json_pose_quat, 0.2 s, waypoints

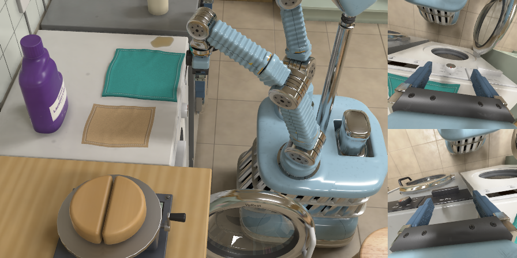R 425 -203 904, 0 0 -100, 0 100 0, 94. L 425 203 903, 0 0 -100, 0 100 0, 94. Camera 354 1436 2011, 5 -68 -73, -100 -8 0
{"right": {"position": [0.425, -0.203, 0.904], "rotation": [0.001, 0.000, -1.000, 0.000], "gripper": 0.094}, "left": {"position": [0.425, 0.203, 0.903], "rotation": [0.001, 0.000, -1.000, 0.000], "gripper": 0.094}}

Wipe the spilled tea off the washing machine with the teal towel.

{"right": {"position": [0.425, -0.202, 0.925], "rotation": [0.000, -0.001, -1.000, 0.000]}, "left": {"position": [0.425, 0.203, 0.925]}}
